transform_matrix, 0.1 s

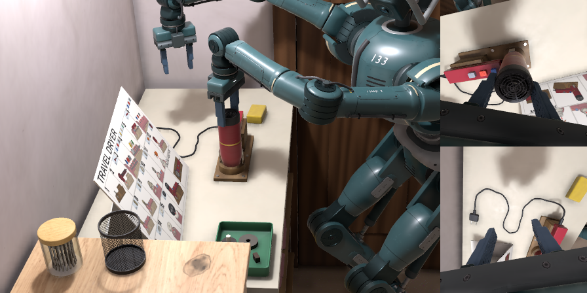R 567 -278 221, 0 -1 -100, -100 -3 0, 60. L 499 -32 175, 1 -1 -100, 74 68 0, 57. Base. Camera 914 1492 1077, -21 -82 -53, -96 29 -7
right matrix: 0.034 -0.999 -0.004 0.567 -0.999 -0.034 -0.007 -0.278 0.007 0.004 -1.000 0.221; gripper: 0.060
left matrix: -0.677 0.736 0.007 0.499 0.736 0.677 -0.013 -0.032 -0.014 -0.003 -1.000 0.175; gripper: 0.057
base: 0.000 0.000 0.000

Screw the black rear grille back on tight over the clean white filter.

right matrix: 0.034 -0.999 -0.004 0.568 -0.999 -0.034 -0.007 -0.279 0.007 0.004 -1.000 0.221
left matrix: -0.676 0.737 0.007 0.499 0.737 0.676 -0.013 -0.032 -0.015 -0.003 -1.000 0.175; gripper: 0.074
